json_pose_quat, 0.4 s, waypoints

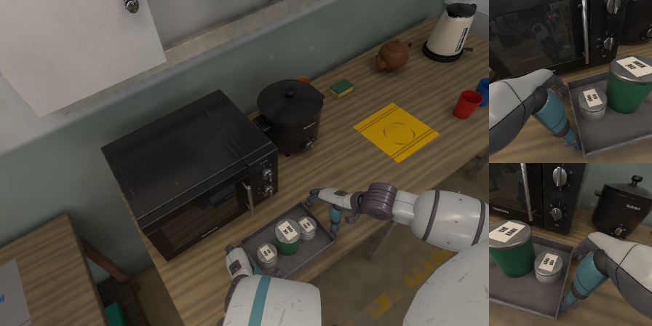R 514 105 33, -21 25 -95, 76 65 0, 111, tips 15 -7 153, 25 125 154, 6 124 154. L 319 302 27, 26 -22 -94, -66 -75 -1, 112, tips 14 8 153, 25 -125 154, 6 -124 154. Camera 1 173 1021, 57 19 -80, 20 -98 -9
{"right": {"position": [0.514, 0.105, 0.033], "rotation": [0.150, -0.410, -0.897, -0.069], "gripper": 0.111, "thumb": [0.015, -0.007, 0.153], "index": [0.025, 0.125, 0.154], "middle": [0.006, 0.124, 0.154]}, "left": {"position": [0.319, 0.302, 0.027], "rotation": [0.057, 0.922, -0.347, 0.162], "gripper": 0.112, "thumb": [0.014, 0.008, 0.153], "index": [0.025, -0.125, 0.154], "middle": [0.006, -0.124, 0.154]}}

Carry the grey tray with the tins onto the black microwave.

{"right": {"position": [0.517, 0.081, 0.054], "rotation": [0.154, -0.447, -0.878, -0.077], "gripper": 0.112, "thumb": [0.037, -0.009, 0.153], "index": [0.035, 0.123, 0.154]}, "left": {"position": [0.353, 0.276, 0.049], "rotation": [0.067, 0.904, -0.388, 0.166], "thumb": [0.038, 0.009, 0.153], "index": [0.036, -0.123, 0.155]}}
